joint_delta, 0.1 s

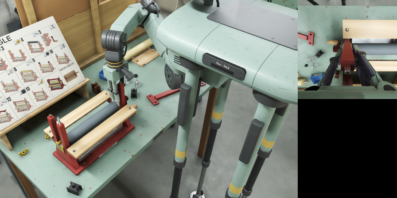R joints 31 104 -60 143 -58 96 -63, 400 181 172, 0 0 -100, 0 100 0, 26. Torso joints 619. Base. Camera -256 751 928, 48 -56 -67, -76 -66 0

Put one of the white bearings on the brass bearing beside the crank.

R500500499501499499500511 B500500500
